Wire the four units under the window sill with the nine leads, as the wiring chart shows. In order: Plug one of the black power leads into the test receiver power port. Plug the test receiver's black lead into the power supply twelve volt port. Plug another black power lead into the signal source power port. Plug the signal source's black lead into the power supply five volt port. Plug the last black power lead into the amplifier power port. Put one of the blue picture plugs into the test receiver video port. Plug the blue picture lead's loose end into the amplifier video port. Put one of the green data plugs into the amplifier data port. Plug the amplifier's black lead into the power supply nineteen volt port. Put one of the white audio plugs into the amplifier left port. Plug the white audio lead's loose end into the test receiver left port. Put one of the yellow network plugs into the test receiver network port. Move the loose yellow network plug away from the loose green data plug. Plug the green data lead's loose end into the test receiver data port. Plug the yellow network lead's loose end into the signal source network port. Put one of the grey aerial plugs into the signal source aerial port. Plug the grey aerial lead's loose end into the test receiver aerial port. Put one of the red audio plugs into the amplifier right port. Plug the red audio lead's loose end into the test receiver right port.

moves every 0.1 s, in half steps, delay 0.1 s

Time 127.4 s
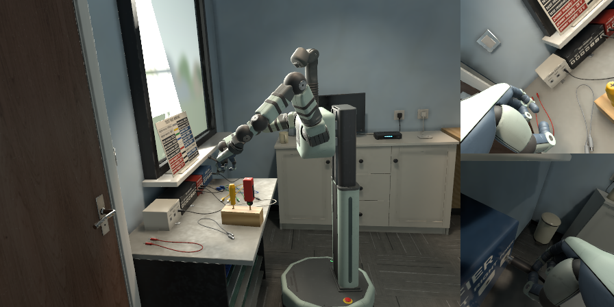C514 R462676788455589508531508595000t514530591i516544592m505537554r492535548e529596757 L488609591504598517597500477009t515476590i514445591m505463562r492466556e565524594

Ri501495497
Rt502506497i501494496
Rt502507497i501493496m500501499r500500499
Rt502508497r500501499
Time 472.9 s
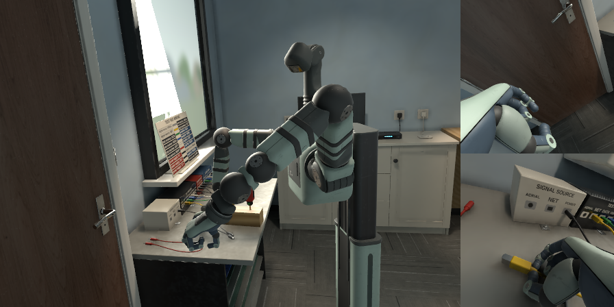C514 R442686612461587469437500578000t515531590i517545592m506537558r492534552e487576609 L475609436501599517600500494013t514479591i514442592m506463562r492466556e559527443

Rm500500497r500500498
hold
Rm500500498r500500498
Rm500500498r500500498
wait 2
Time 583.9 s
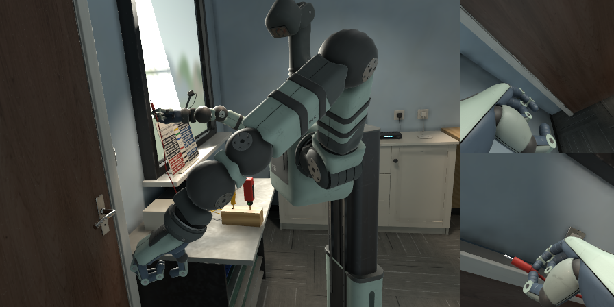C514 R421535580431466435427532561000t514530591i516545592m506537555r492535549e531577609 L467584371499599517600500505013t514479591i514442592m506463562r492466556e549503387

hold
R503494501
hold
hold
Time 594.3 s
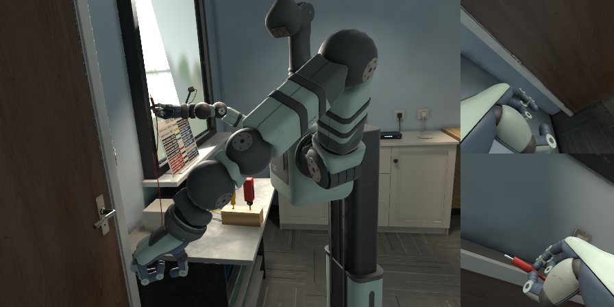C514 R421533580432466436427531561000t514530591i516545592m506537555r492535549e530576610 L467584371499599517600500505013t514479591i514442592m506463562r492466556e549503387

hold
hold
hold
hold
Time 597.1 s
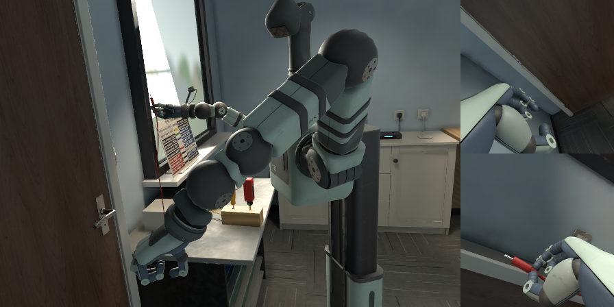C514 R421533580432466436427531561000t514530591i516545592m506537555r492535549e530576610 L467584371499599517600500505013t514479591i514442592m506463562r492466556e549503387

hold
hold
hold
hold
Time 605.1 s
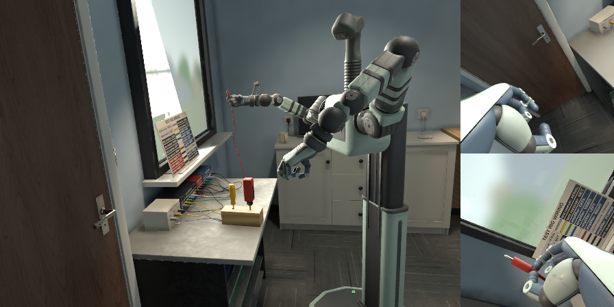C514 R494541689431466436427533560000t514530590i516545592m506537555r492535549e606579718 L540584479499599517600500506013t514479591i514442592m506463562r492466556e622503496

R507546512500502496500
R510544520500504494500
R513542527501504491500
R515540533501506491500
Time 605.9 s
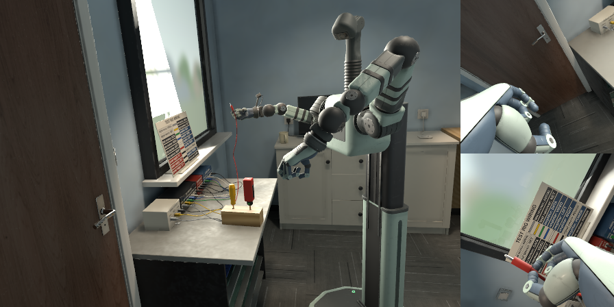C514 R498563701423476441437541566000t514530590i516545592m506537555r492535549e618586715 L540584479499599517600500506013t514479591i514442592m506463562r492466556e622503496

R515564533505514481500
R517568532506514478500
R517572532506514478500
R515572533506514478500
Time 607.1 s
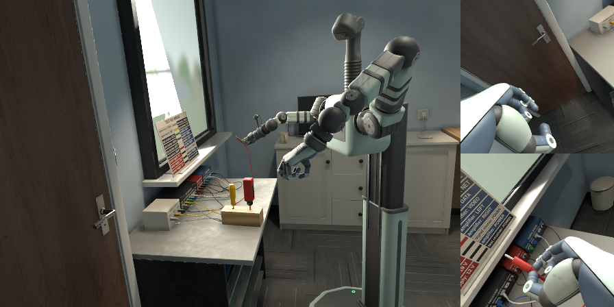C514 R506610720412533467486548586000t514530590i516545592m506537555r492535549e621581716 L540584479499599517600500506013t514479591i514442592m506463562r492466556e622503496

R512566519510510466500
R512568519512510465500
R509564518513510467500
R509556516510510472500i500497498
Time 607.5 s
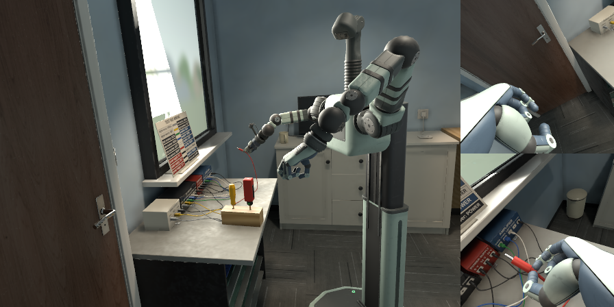C514 R508626724421557477504542591000t515530591i516545592m506537556r492535550e613575718 L540584479499599517600500506013t514479591i514442592m506463562r492466556e622502496

R507544512507508480500
R505522507504504488500
R504504500
R504498499
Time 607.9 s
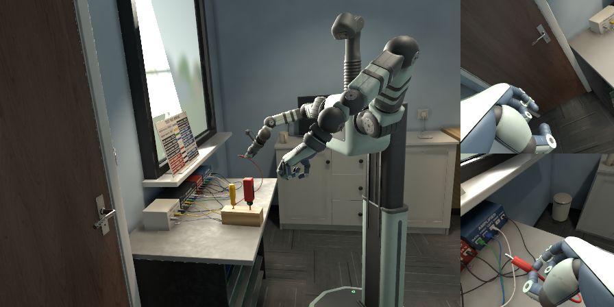C514 R509635727429568483514537592000t515530590i516545592m506537556r492535550e603571719 L540584479499599517600500506013t514479591i514442592m506463562r492466556e622502496

hold
hold
hold
hold
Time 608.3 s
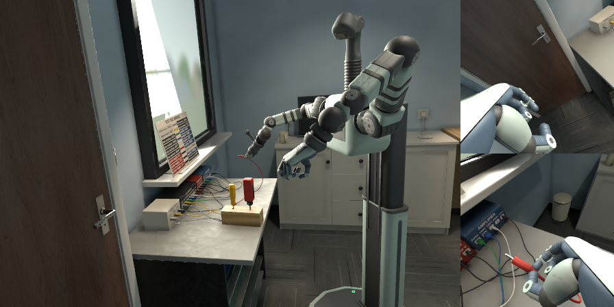C514 R509634727429568483514537592000t515530590i516545592m506537556r492535550e603571719 L540584479499599517600500506013t514479591i514442592m506463562r492466556e622502496

B500499500
B502492500
B506482500
B509470501
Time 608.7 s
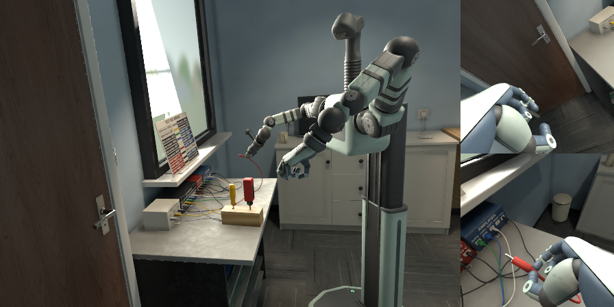C514 R508634728429568484514536592000t515530590i516545592m506537556r492535550e602571721 L540584480499598518600500506013t514479591i514442592m506463562r492466556e622502497

B512460501
B514452501
B516448501
B516445501
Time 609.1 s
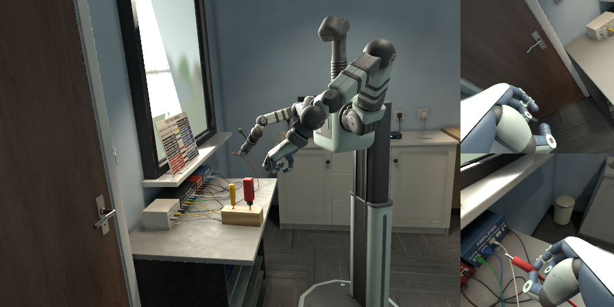C514 R496635748429568483513537592000t515530590i516545592m506537556r492535550e590571741 L528584501499599517600500506013t514479591i514442592m506463562r492466556e610502518

B517443501
B517444502
B515449502
B513456501
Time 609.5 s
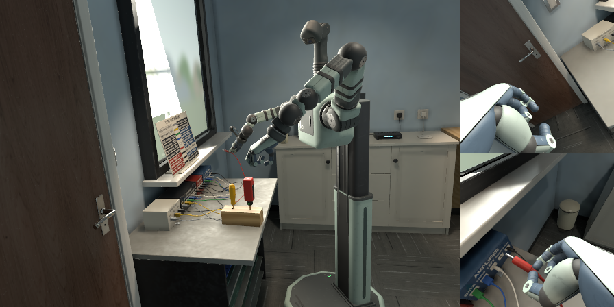C514 R482635770429568483513537592000t515530590i516545592m506537556r492535550e577571763 L516584523499599517600500506013t514479591i514442592m506463562r492466556e598502540

B511463500
B508472500
B505484501
hold
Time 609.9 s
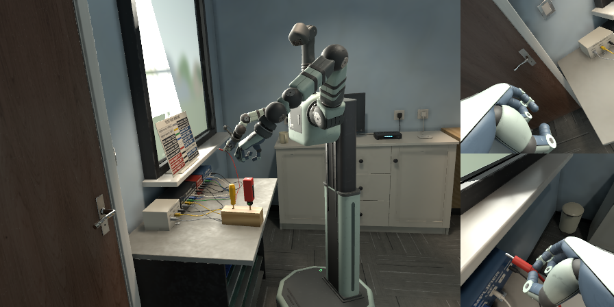C514 R475635781429568482513537592000t515530590i516545592m506537556r492535550e570571774 L509584534499599517600500507013t514479591i514442592m506463562r492466556e592503551

hold
hold
hold
hold
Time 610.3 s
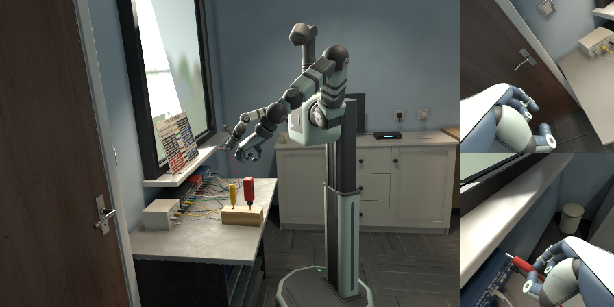C514 R476634779429568483513537592000t515530590i516545592m506537556r492535550e570571774 L510584532499598517600500507013t514479591i514442592m506463562r492466556e592502551

hold
hold
hold
hold
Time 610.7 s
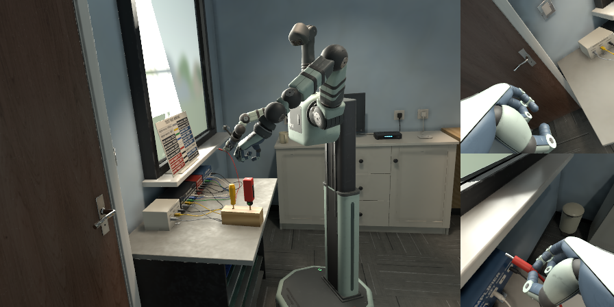C514 R476635781429568482513537592000t515530590i516545592m506537556r492535550e570571774 L509584534499599517600500507013t514479591i514442592m506463562r492466556e592502551

R495518493504502483500
R488542492508504467500
R479562491510506461500
R477580492511506463500t501505498i501496498
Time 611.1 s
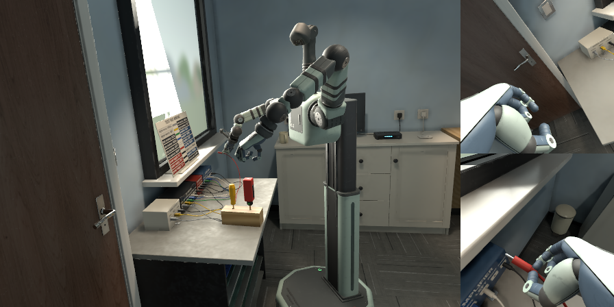C514 R474641779441579487520531593000t515530590i516545592m506537556r492535550e558567773 L510584533499599517600500507013t514479591i514442592m506463562r492466556e592502551

R479586491509504473500i501495498m500500499r500500499
R483588490506502483500t500506497i501494497m500500498r500501498
R486586491t501507497
R486582493501500497500i501493496r500501498
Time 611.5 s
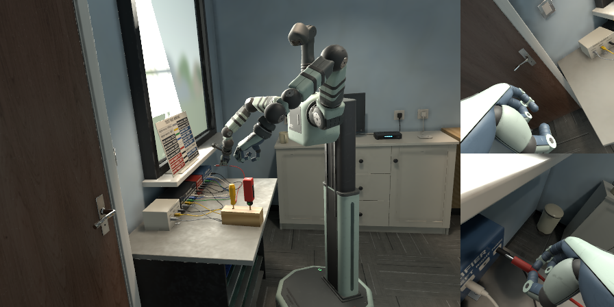C514 R469664778456589493528521594000t514531590i516545592m506537554r492536548e525563757 L509584533499599517600500507013t514479591i514442592m506463562r492466556e592502551

R488568496m500500499
R488550496
R493526499
Rt501505497i501495497
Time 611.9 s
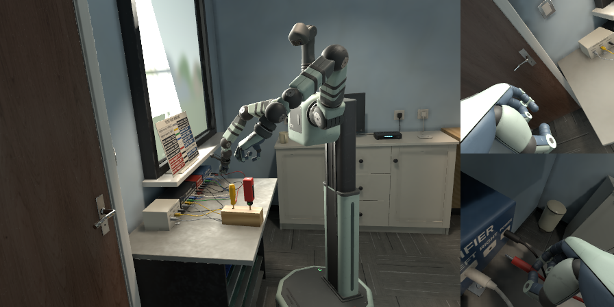C514 R466676777457590494528520594000t515531591i516545592m506537553r492536547e518572749 L509584533499599517600500507013t514479591i514442592m506463562r492466556e592502551

Rt501504498i501497498m500500501r500500501
Rr500499501
Rm500500502r500499502
R502498499
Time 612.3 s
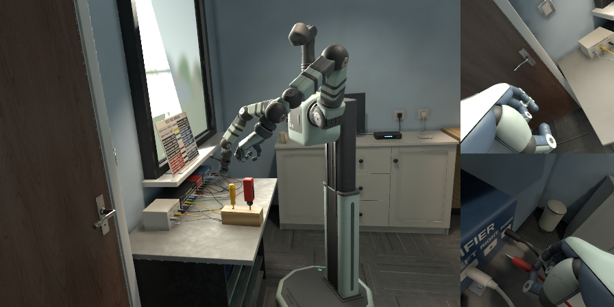C514 R466675777456590493528520594000t515531591i516545592m506537554r492536548e518572749 L510584533499599517600500507013t514479591i514442592m506463562r492466556e592502551

hold
R497498499498498501500
R487496501
R482496503498498501500
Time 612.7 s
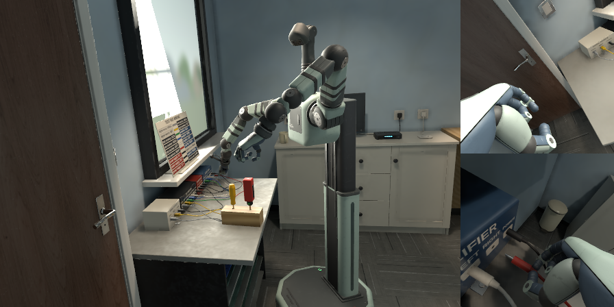C514 R465675777456590492527521594000t515531591i516545592m506537555r492535549e518572749 L510584533499599517600500507013t514479591i514442592m506463562r492466556e592502551

R482498503
R488498503
hold
hold
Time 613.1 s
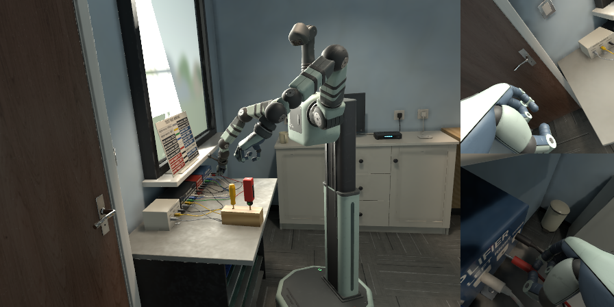C514 R462675778456589492526522594000t515531591i516545592m506537555r492535549e517573747 L510584533499599517600500507013t514479591i514442592m506463562r492466556e592502551

hold
R500498500
R496498501
R494498502
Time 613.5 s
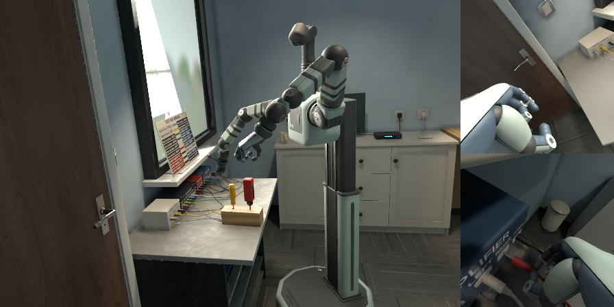C514 R461675778456589492526522594000t515531591i516545592m506537555r492535549e517573747 L510584533499599517600500507013t514479591i514442592m506463562r492466556e592502551

R493498505502500499500
R494498502
hold
Rm500500501r500500501
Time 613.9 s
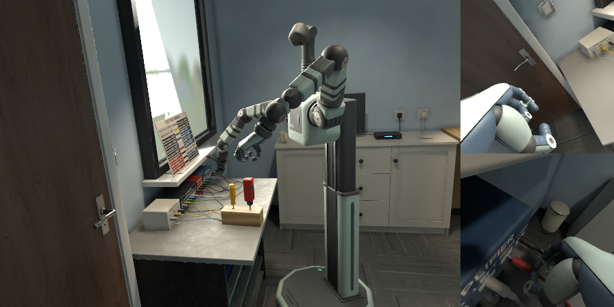C514 R460675778457590492526521594000t514531590i516545592m506537555r492535549e516574745 L510584533499599517600500507013t514479591i514442592m506463562r492466556e592502551

hold
hold
R500498500501500502500t501506497i501494497m500500499r500500499
R500498500500502506500t501508496i501492496r500500498
R500498500501504508500t501509495i501491495m500500498
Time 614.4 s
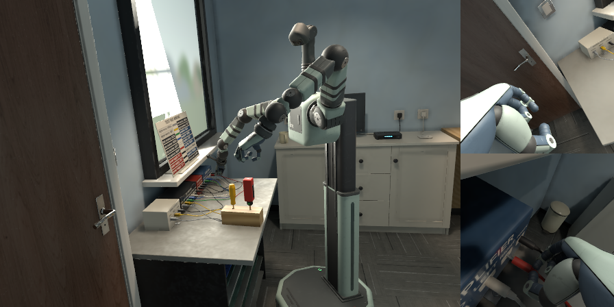C514 R460675778456589493526521594000t514531590i516545592m506537555r492535549e516574745 L510584533499599517600500507013t514479591i514442592m506463562r492466556e592502551

R499498498502504510500t501510495m500500498r500501498
R499498498502504510500t502511495i502490494
R497496499502504510500
R496496500501502508500
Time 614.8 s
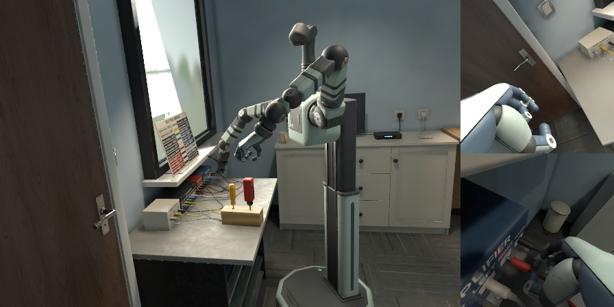C514 R460675778449586496528522594000t514531591i516545592m506537553r492536547e517574747 L510584533499599517600500507013t514479591i514442592m506463562r492466556e592502551

R494498500
R490498502501500502500
R486496501
R487496501
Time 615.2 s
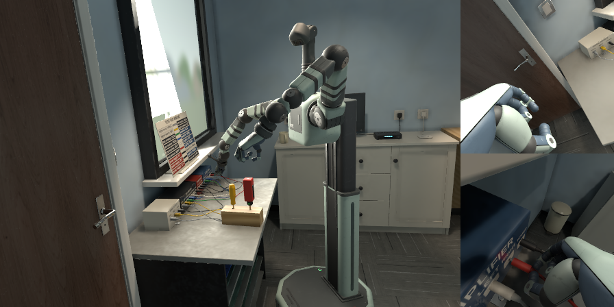C514 R458675779448585496528521594000t513531591i516545592m506537553r492536547e516575746 L510584533499599517600500507013t514479591i514442592m506463562r492466556e592502551

R485496500
R482496499
R478496498
R475494497
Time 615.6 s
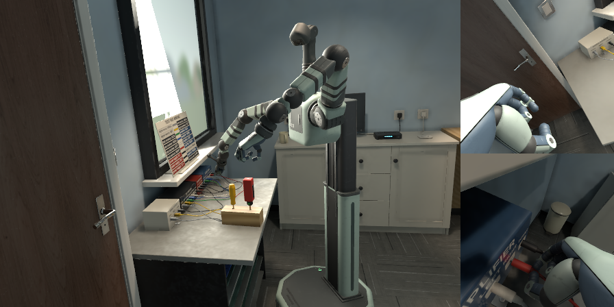C514 R457675779448585496528521594000t513531591i516545592m506537553r492536547e516576745 L510584533499599517600500507013t514479591i514442592m506463562r492466556e591502551

R478494498
R478494498
hold
R478494498500500504500
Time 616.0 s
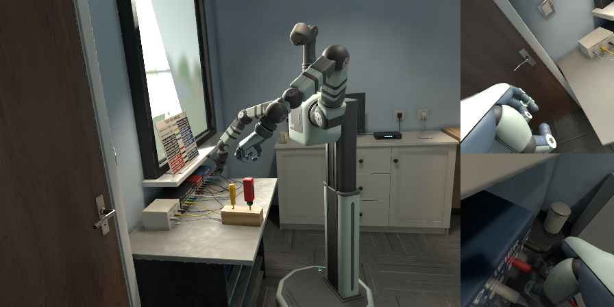C514 R457675779449586496529521593000t513532591i516545592m506537553r492536547e515577744 L510584533499599517600500507013t514479591i514442592m506463562r492466556e591502551

hold
hold
R487496499
R495496498
R497498497t502506496i501494496m500500502r500499502
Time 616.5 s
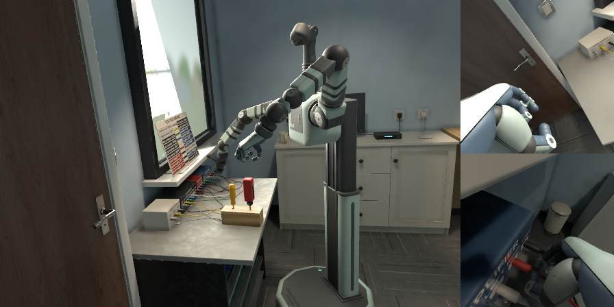C514 R457675779448585497529521593000t513532591i516546592m506537553r492536547e515576744 L510584533499599517600500507013t514479591i514442592m506463562r492466556e591502551

Rt501498499i500502499m499500505r500499504
Rt501493501i499508500m499501506r500497506
Rt501492501i499509500m500499507r500498506
R497496499i499508500
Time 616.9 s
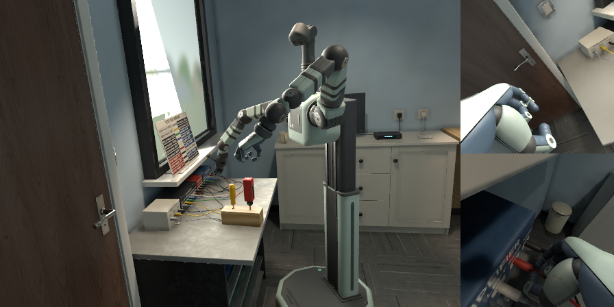C514 R456675778447585496528522593005t514527591i515552592m505537559r492533553e515576745 L510584533499599517600500507013t514479591i514442592m506463562r492466556e592502551

Rt500497500i499504500m500499503r500500503
Ri500502500
hold
hold
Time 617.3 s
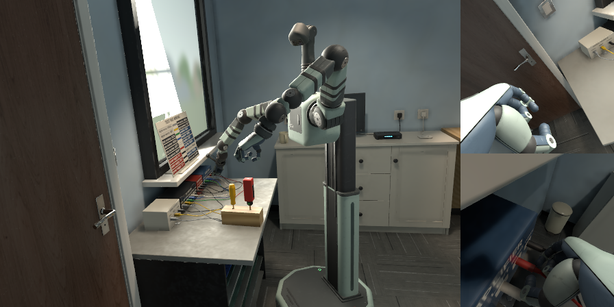C514 R456675778447585496528522594009t514524591i515555591m505536562r492533556e515576745 L510584533499599517600500507013t514479591i514442592m506463562r492466556e592502551

R504498500
R513490501
R522480500i499501501
R527476498i500500501e522476532
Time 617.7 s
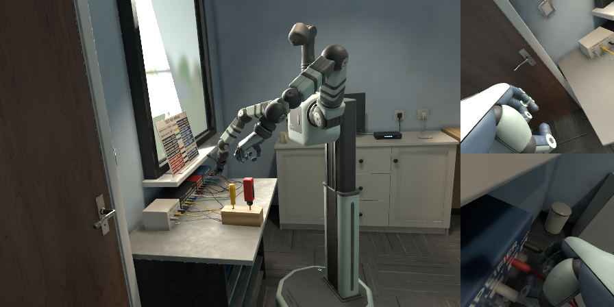C514 R458673778447585496528522593010t514524591i515556591m505536562r492533556e517573748 L510584533499599517600500507013t514479591i514442592m506463562r492466556e592502551

R533474496i500499500
R544470491
R555464487
R563460485
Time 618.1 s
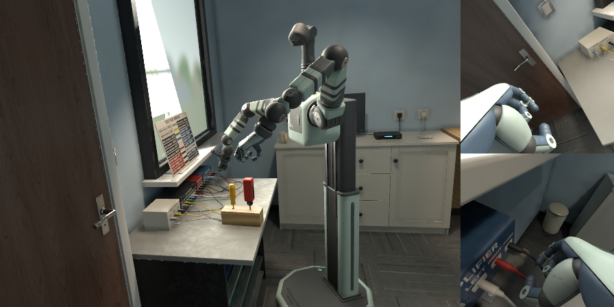C514 R468666777447585496528522593009t514524591i515555592m505536562r492533556e525566757 L510584533499599517600500507013t514479591i514442592m506463562r492466556e592502551

R562460484
R552468485
R539476489
R521486494
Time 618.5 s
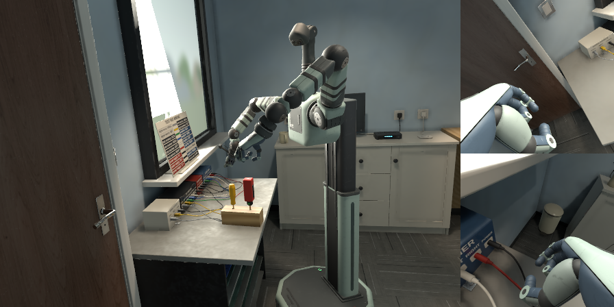C514 R478660774447585496528522594009t514524591i515555592m505536562r492533556e534562764 L510584533499599517600500507013t514479591i514442592m506463562r492466556e592502551

hold
hold
hold
hold
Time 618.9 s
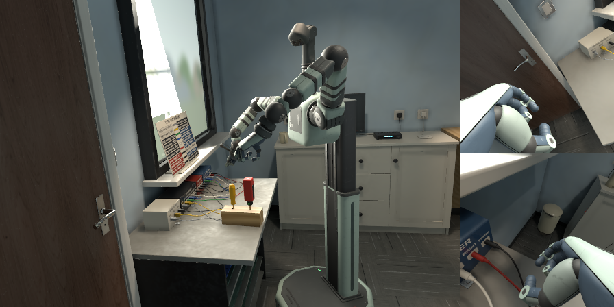C514 R480659773447585496528522594009t514524591i515555592m505536562r492533556e537562766 L509584533499599517600500507013t514479591i514442592m506463562r492466556e592502551

hold
R503498501
hold
R503498501
hold
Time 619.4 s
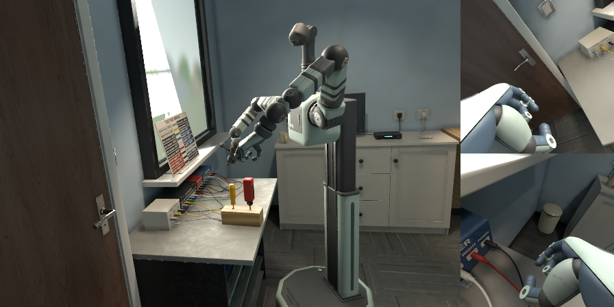C514 R480659773447585496528522594009t514524591i515555592m505536562r492533556e537562766 L510584533499599517600500507013t514479591i514442592m506463562r492466556e592502551

hold
hold
B501503500
B506512500
B512524501
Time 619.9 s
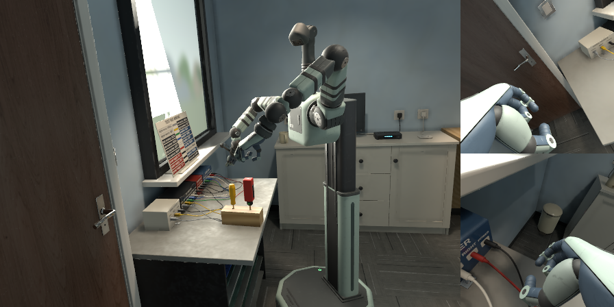C514 R480659773447585496528522593009t514524591i515555592m505536562r492533556e537562765 L510584533499599517600500507013t514479591i514442592m506463562r492466556e592502550

B517535502
B521544502
B524550502
R502498499 B526554502
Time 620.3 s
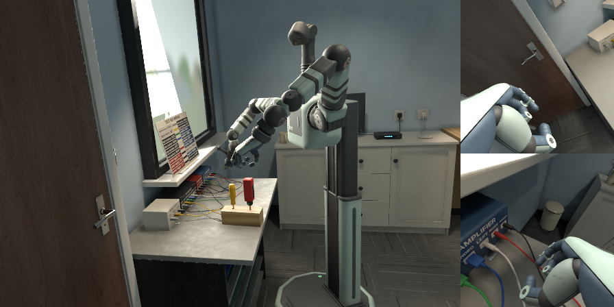C514 R474659750447585496527522594009t514524591i515555592m505536562r492533556e532562743 L506585510499598517600500507013t514479591i514442592m506463562r492466556e587503528

B525553502
B524551502
B522546502
B518537501
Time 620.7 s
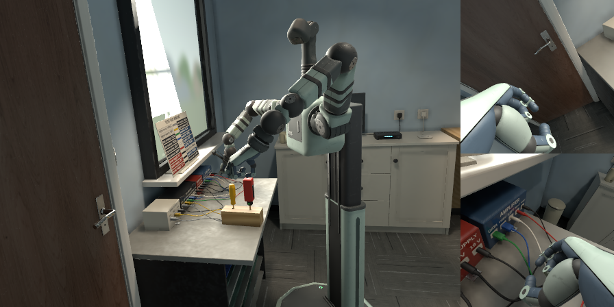C514 R469659728447585496527522594009t514524591i515555592m505536562r492533556e528562723 L502584487499599517600500508013t514479591i514442592m506463562r492466556e584502509

B512526501
B507514501
hold
hold
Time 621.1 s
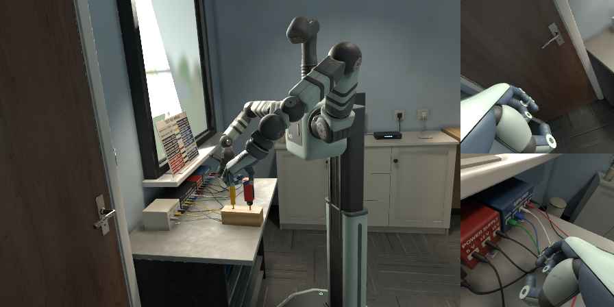C514 R467658716447585496527521594009t514524591i515555592m505536562r492533556e525562710 L500585476499598517600500508013t514479591i514442592m506463562r492466556e582502496

hold
hold
hold
hold
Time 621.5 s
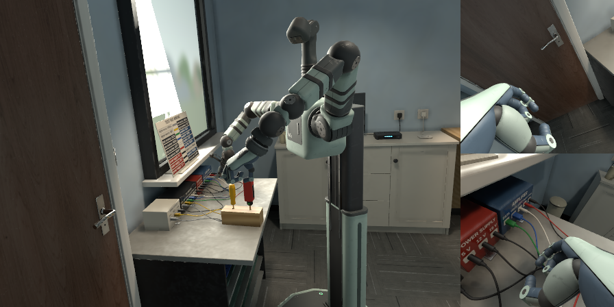C514 R467659718447585495527522594009t514524591i515555592m505536562r492533556e525562710 L500584478499599517600500508013t514479591i514442592m506463562r492466556e582502496

hold
hold
hold
hold
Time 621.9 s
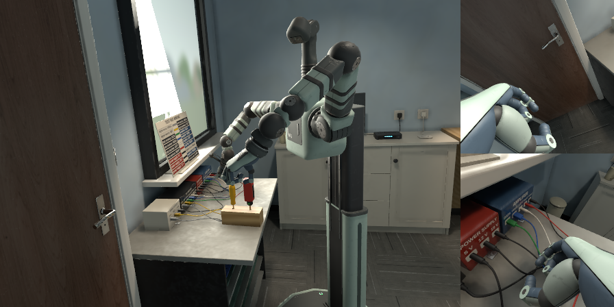C514 R467659717447585495527522594009t514524591i515555592m505536562r492533556e525562710 L500584477499599517600500508013t514479591i514442592m506463562r492466556e582502496

R503498497502480499500
R505500491506458500500
R514506488506444500500
R519510484506436500500
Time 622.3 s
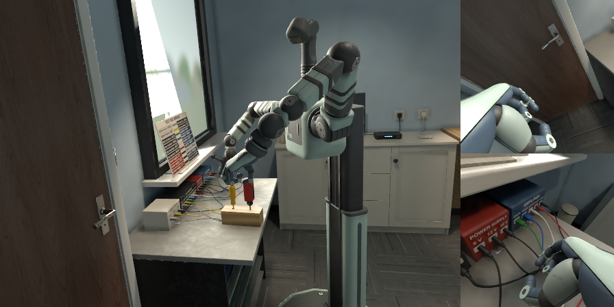C514 R468660715451586484501519598009t514524591i515555592m505536562r492533556e535564715 L500584477499599517600500508013t514479591i514442592m506463562r492466556e582502496

R521512483507432501500
R521514483508430503500
R522516480509430505500
R523516478507430506500
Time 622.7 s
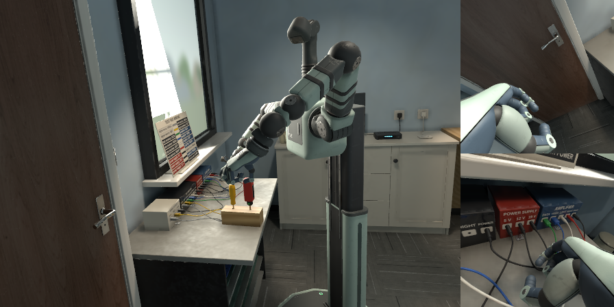C514 R473663710462586467451512586009t514524591i515555592m505536562r492533556e549567718 L500584477499599517600500508013t514479591i514442592m506463562r492466556e582502496

R527520476505428507500
R530522477505430507500
R529522475506432509500
R529526475504432509500
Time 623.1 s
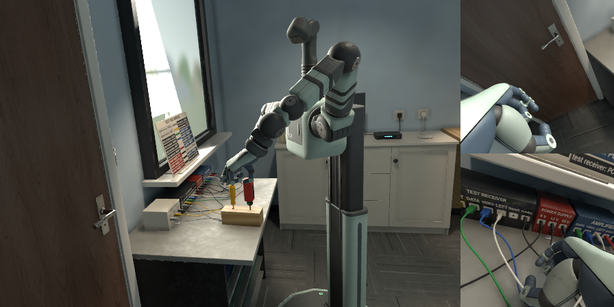C514 R478667705477587456417506555009t514524591i515555592m505536562r492533556e549567718 L500584477499599517600500508013t514479591i514442592m506463562r492466556e582503496

R530528473501432508500e396510466
R530528468500436506500e407534462
R535534464500456504500
R532530472499482503500
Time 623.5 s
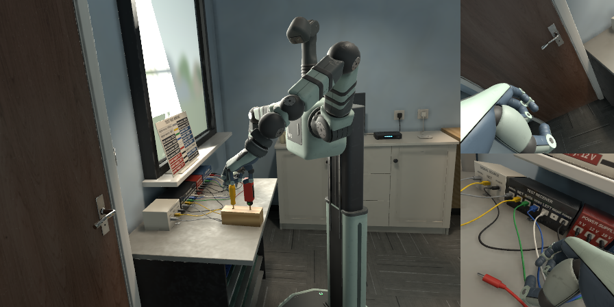C514 R486676698497587451400501507009t514524591i515555592m505536562r492533556e529572711 L500584477499599517600500508013t514479591i514442592m506463562r492466556e582503496

R520516486499496503500
hold
hold
hold
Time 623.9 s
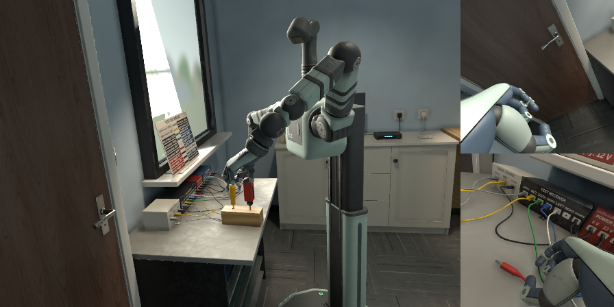C514 R489678696497587450400500505009t514524591i515555592m505536562r492533556e527575710 L500584477499599517600500508013t514479591i514442592m506463562r492466556e582503496

hold
hold
R502498499
hold
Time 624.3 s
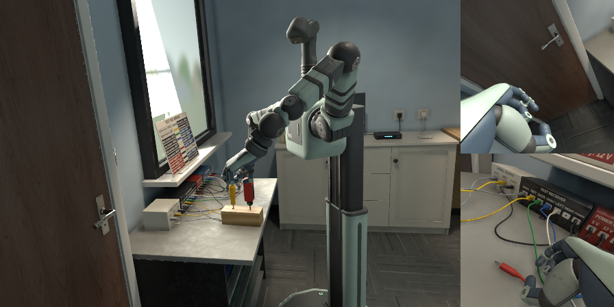C514 R488678696497587450400500505009t514524591i515555592m505536562r492533556e527575710 L500584477499599517600500508013t514479591i514442592m506463562r492466556e582503496

hold
hold
R500508489
R500516478499498498500
R501520480
